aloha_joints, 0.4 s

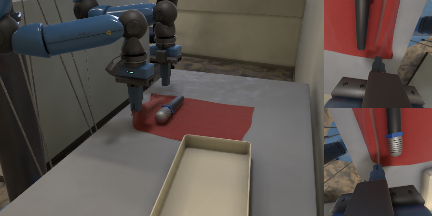R joints -20 -7 105 0 -99 -60, 374 -108 60, 0 0 -100, 99 -17 0, 2. L joints -18 -1 100 0 -98 -82, 412 108 61, 0 0 -100, -98 18 0, 0. Torso joints 773. Base. Camera 631 -904 428, -20 89 -41, 98 22 -1
[-0.315, -0.020, 1.738, -0.004, -1.716, -1.434, 0.00, -0.348, -0.118, 1.838, 0.002, -1.720, -1.052, 0.02, 0.773, 0.000, 0.000, 0.000]

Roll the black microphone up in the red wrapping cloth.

[-0.305, 0.056, 1.693, -0.005, -1.745, -1.445, 0.01, -0.309, -0.050, 1.809, -0.001, -1.758, -1.091, 0.04, 0.773, 0.000, 0.000, 0.000]
